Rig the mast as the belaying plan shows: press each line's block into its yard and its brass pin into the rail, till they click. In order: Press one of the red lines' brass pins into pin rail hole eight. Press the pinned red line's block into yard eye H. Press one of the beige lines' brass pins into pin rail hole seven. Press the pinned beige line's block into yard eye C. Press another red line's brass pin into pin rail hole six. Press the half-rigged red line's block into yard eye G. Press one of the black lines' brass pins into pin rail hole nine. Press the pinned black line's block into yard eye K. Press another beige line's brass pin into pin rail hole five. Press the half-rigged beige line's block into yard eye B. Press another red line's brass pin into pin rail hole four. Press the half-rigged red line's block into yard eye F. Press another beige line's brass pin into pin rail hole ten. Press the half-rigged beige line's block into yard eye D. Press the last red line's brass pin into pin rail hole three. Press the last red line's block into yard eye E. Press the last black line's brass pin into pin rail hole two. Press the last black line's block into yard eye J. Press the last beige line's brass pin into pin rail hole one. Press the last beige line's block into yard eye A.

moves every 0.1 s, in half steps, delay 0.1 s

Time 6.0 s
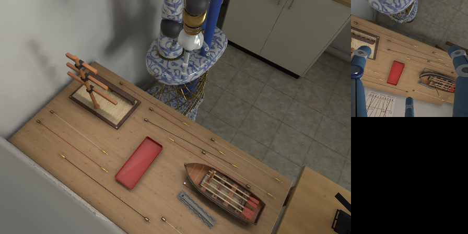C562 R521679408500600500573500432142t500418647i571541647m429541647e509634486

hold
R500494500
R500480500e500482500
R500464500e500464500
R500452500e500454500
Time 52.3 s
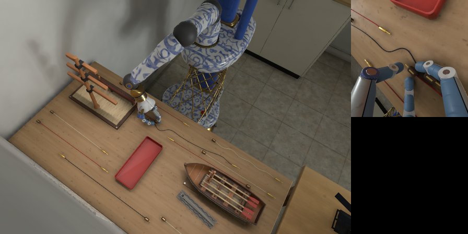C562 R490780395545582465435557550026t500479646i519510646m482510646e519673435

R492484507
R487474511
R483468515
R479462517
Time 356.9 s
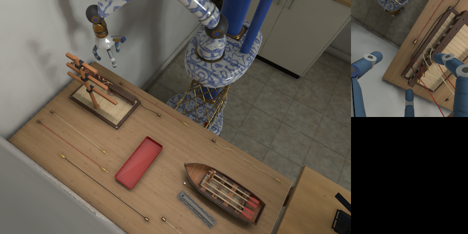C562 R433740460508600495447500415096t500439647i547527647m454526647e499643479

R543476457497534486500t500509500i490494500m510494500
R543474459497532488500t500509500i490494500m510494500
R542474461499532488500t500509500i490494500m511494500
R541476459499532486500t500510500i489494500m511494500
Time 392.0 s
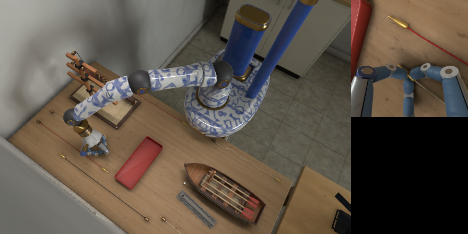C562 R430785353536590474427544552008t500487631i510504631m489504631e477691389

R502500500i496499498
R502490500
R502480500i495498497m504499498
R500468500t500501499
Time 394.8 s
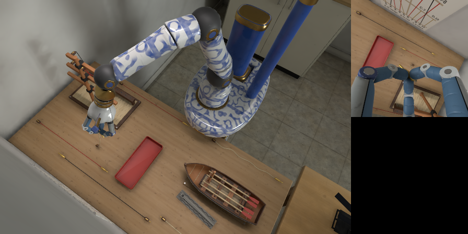C562 R444698342471592473420492559006t500489631i509504632m489504631e533623396

R515420489499504520500
R511442491501502514500
R508462493503500508500
R502482498500500504500
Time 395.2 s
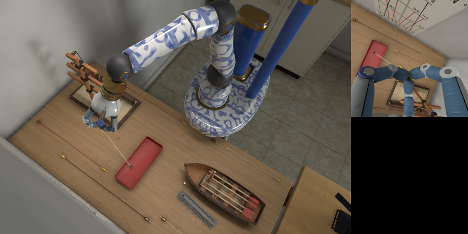C562 R446685340461588474422484561006t500489631i509504632m489504631e540620398

R500494500
hold
hold
hold
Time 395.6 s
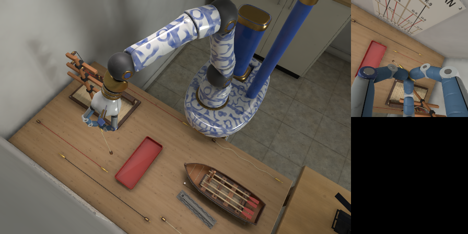C562 R446684340460588473422483561006t500489631i509504632m489504631e541620399

hold
R500502502
hold
Ri493499495
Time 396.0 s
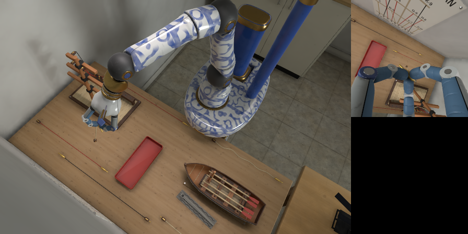C562 R446684340460588473422483561006t500489631i509504632m489504631e541620399

hold
hold
hold
Rm507500496
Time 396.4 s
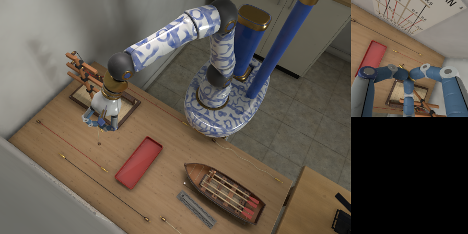C562 R446684340460588473422483561006t500489631i509504631m489504631e541620399

hold
B494500500
Rt500499501 B480500500
B464500500
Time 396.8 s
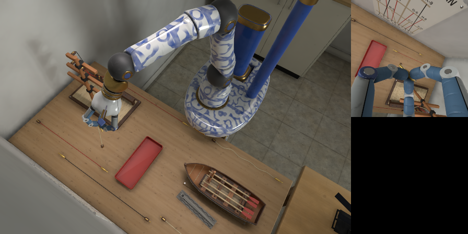C562 R448685342460588474422483561006t500489631i509504632m489505631e542620401

B451500500
B444500500
R500498502 B443500500
B446500500
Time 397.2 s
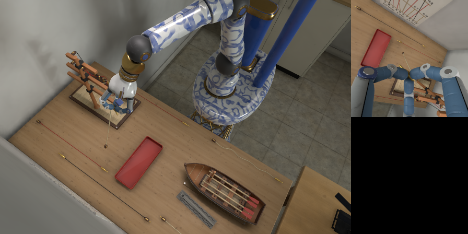C562 R460684361460588473422483561007t500488631i509504632m489505631e555620420

B454500500
B467500500
B483500500
hold
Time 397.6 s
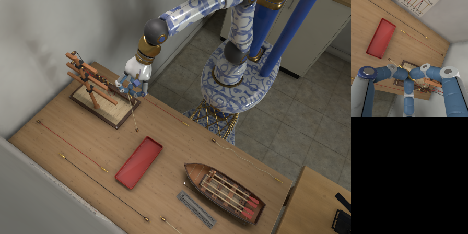C562 R469684374460588473422483561007t500488631i509504632m489505631e563620432

hold
hold
hold
hold
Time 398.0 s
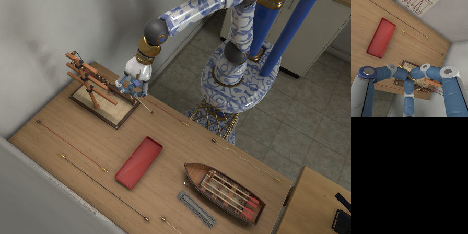C562 R468684373460588473422483561007t500488631i509504632m489505631e563620432

hold
hold
hold
Rm506499496
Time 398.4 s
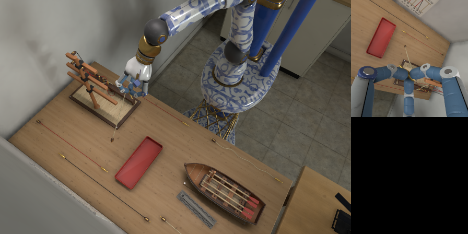C562 R468684373460588473422483561007t500488631i509504632m489505631e563620432

hold
R502500500500498500500
R508500499502492500500
R518500497504484502500
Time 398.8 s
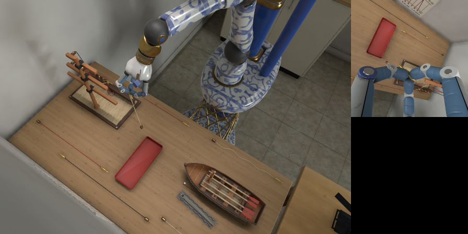C562 R469684373461588473421483559007t500488631i509504631m489505631e563620432

R530500494506472504500
R542500491508462503500
R551502491510452503500
R555504488510444505500
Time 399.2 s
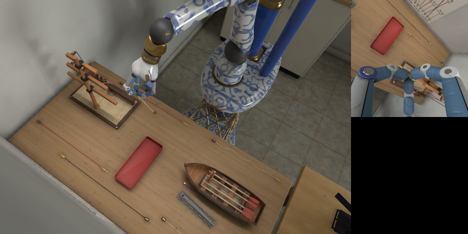C562 R477685372466589469409478535007t500488631i509504631m489505631e567619435

R559502488511442507500
R561502490511440507500
R559502490509442507500
R559502488507440510500
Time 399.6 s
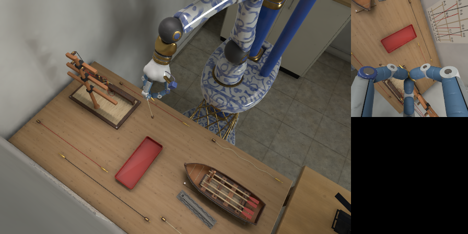C562 R490685369475589462405471493007t500488631i509504631m489505631e572618438

R559504488505440510500
R561504488503440510500
R559502488501442512500
R559502488501442514500
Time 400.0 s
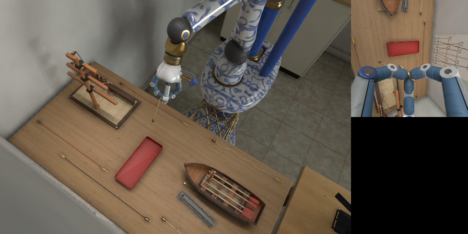C562 R503686366486589456419464454007t500488631i509504631m489505631e577617441

R559504488499442514500
R559504488499442514500
R559502490497442514500
R559502490495442514500
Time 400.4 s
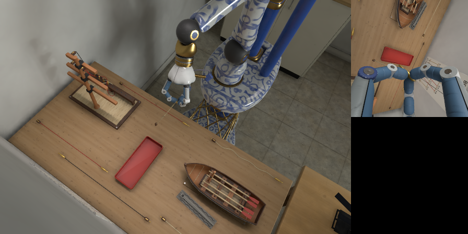C562 R516687364496587451449456426007t500488631i509504631m489505631e581617445

R557504488493444516500
R557504488491444517500
R555508490491448517500
R549516491491454515500
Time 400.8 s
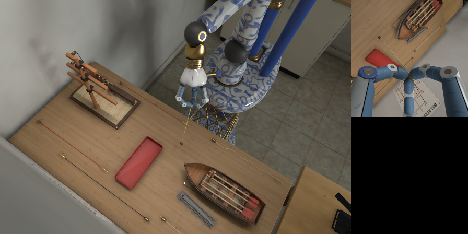C562 R528688361505584446487447416007t500488631i509504631m489505631e584617448

R538530491493464511500
R526544494495474508500
R514560497496486504500
R506570500498494502500
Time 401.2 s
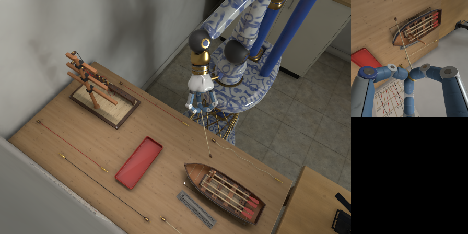C562 R535697360511582444508444418007t500488631i509504631m489505631e583617448

R498572504
R493564513
R486550525
R478532536
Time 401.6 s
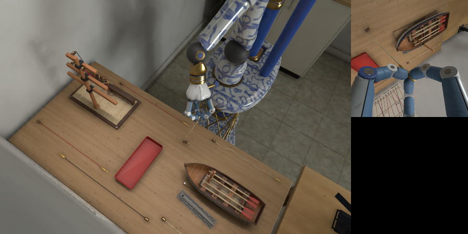C562 R533710363511582444509443418007t500488631i509504631m489505631e579617444

R475514542
R475502544
R480498535
R487498523
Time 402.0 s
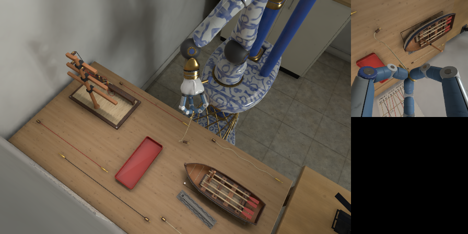C562 R529712371511582444508443418007t500488631i509504631m489505631e579617445

hold
R498498502
hold
hold
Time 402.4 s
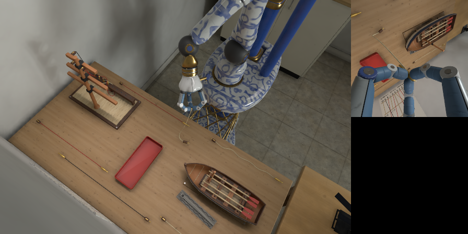C562 R528712372511582444508443418007t500488631i509504631m489505631e579617445

hold
hold
hold
R495498508
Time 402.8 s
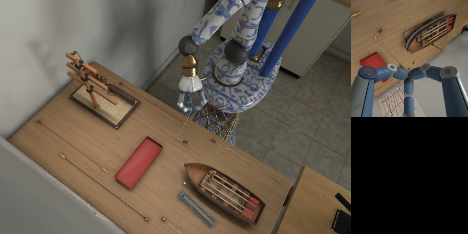C562 R528712372511582444508444418007t500488631i509504631m489505631e579617445

R489498519
R480496533
R471492548
R464490561
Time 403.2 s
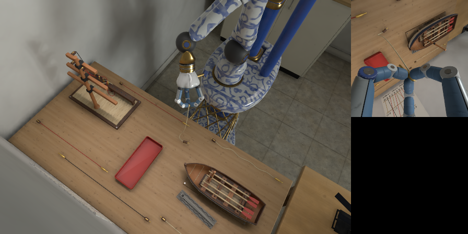C562 R524711379511582444508443418007t500488631i509504631m489505631e579617446

R456490569
R448492568m506498496
R440494564
R430496561
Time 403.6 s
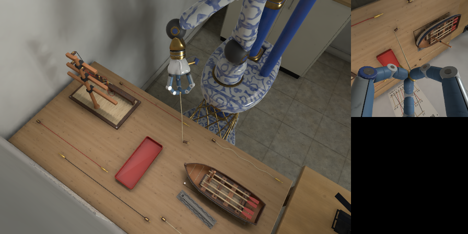C562 R514709393512582444508443418007t500488631i509504631m489505631e575617445

R422498557
R415498554
R415500552
R415502552500502502500
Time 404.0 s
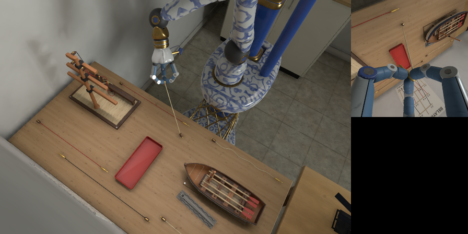C562 R497708405512582444508443418007t500488631i509504631m489505631e562619438

R415506552498504502500
R417510550496510502500
R417516550496514504500
R419522549494518504500
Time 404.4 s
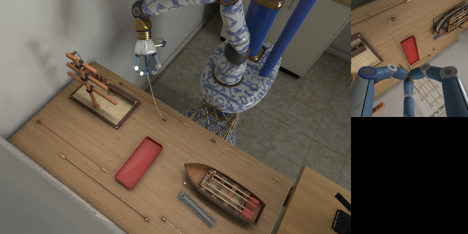C562 R479711415508581442504442419007t500488631i509504631m489504631e546625436

R421526549490522505500
R421532549488526507500
R423536547488528507500
R425540545490528507500
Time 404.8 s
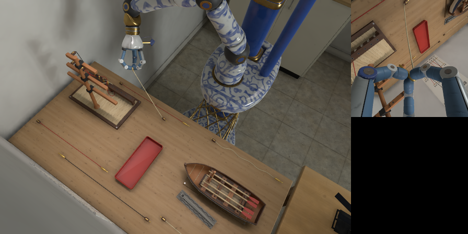C562 R462717425495577436493436423007t500488631i509504631m489504631e533632438

R427544543490528507500
R435546540488530507500
R438552538486532507500
R446560530486534507500
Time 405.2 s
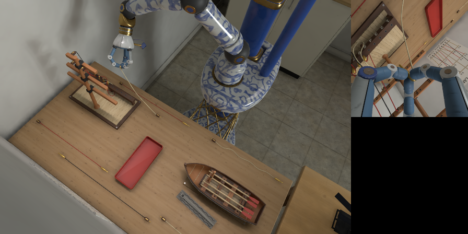C562 R447727434479571433481430431007t500488631i509504631m489504631e522640443

R453570521486540507500
R463578512483546509500
R468580508481548509500
R476578502483544509500
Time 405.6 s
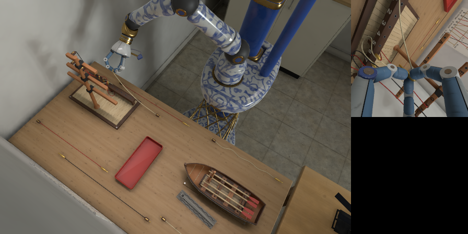C562 R438742437456561434467421448007t500488631i509504631m489504631e515647447

R482574493486536507500
R485560489490526505500
R489544487494516502500
R493526488
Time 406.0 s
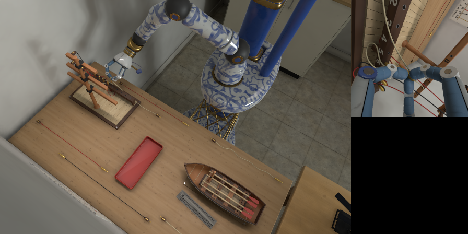C562 R434755436442554440462416461007t500488631i509504631m489504631e510654449

R497516490
R498506494
hold
hold
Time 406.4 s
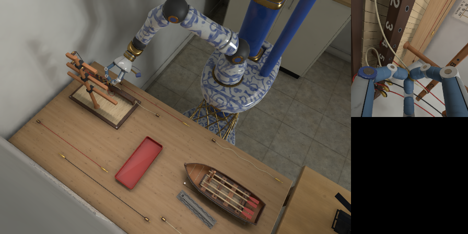C562 R433757435441554440461416462007t500488631i509504631m489504631e509656448

R500500500
hold
Rt500501500i492498494m507498495
R502504500502500498500t500502500i491498493m509497494
R502510502504500496500
R502516502506502496500i491497493
R502518502506502496500
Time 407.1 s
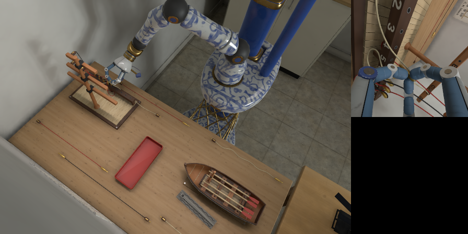C562 R433758435442556441460417460006t500489631i509504631m489504631e509656447

R502518502
R500514502502500498500
R500512502
R500512500
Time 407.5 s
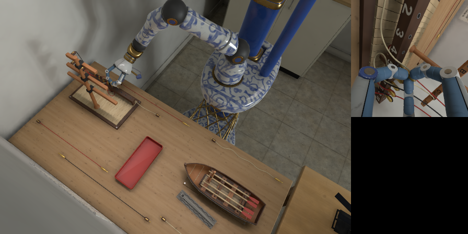C562 R433762436443559443458419459006t500489631i509504631m489504631e508658447

R500512500
R500510498
hold
hold
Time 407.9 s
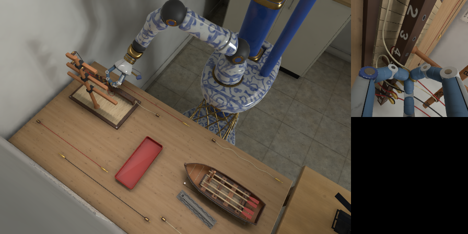C562 R434764436443559443458419459006t500490630i509505631m489505631e507659447

hold
R500504500
hold
hold
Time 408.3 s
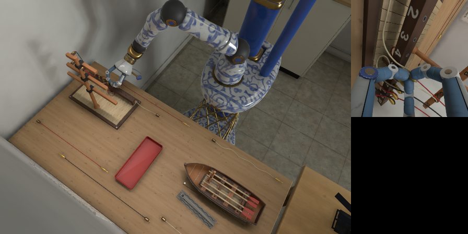C562 R434764436443559443458419459006t500490630i509505631m489505631e507659447

hold
R498500498508500495500i489495491m512496491
R498500498511500491500t500505498i484492486m516493486
R500502498504500500500t500506497i483492485m517493485
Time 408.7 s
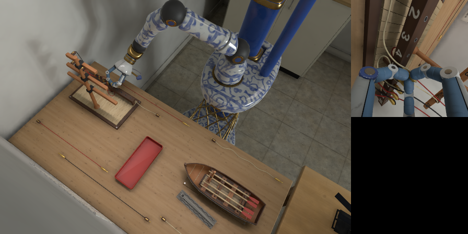C562 R434764436444562445456422456006t500490630i509505631m489505631e508658445

R504506502495500508500
R502506502498500502500
R496506498506500494500t500504499i483492484m518493485
R496504498m518492484
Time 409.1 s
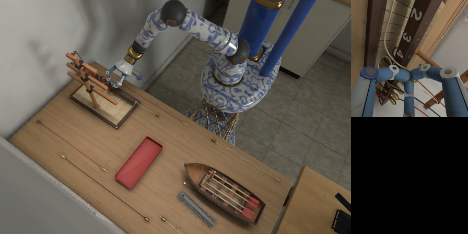C562 R434765436444562445457421456004t500492628i509505631m490505631e508658446

R500506500498500502500
Rt500501501
hold
hold
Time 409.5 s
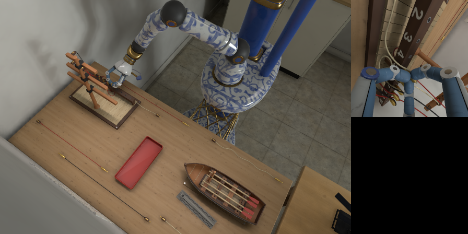C562 R434765436443562445457421456004t500493628i509505631m490505631e507659446

hold
Rt500501502i482492483m518493484
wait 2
Rt500500503
hold
Rt500499504i483493484m517495485
Rt500497504i485494486m516496487
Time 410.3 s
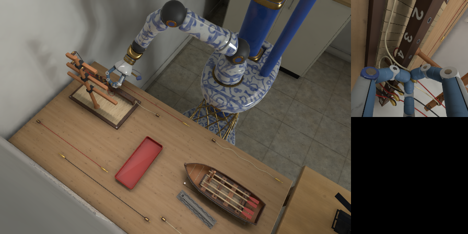C562 R434765436443562445457421456004t500492628i509505631m490505631e507659446

R500500498t500498503i489496491m511496491
Rt500500501i496498497m504499497
Rt500501499i500501500m499500500
Rt500500499i501501500m499501500
